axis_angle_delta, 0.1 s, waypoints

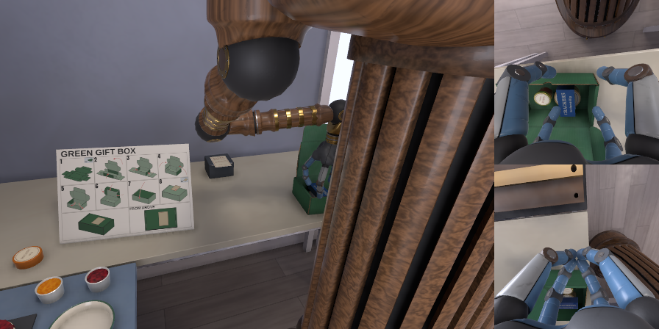R 379 -541 141, 0 0 -100, -62 78 0, 6, tips 0 -13 179, 13 0 179, 0 13 179, -13 0 179. L 385 -187 125, 1 -1 -100, -61 79 -1, 109, tips 0 65 179, 65 0 178, 0 -64 179, -64 0 179. Base. Camera -340 411 632, 84 -32 -44, -34 -94 4

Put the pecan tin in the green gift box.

right position: 0.0 0.1 0.0; rotation: -0.97 0.24 0.05 0.1; gripper: 0.3; thumb: 0.0 0.2 -0.1; index: -0.1 0.1 -0.1; middle: 0.0 -0.2 -0.1; ring: 0.1 0.0 0.0
left position: -0.5 4.4 0.0; rotation: 0.74 0.67 0.02 1.0; gripper: 10.9; index: 0.0 0.0 0.0; middle: 0.1 0.0 0.0; ring: 0.0 0.0 0.0
base: 0.0 0.0 0.0
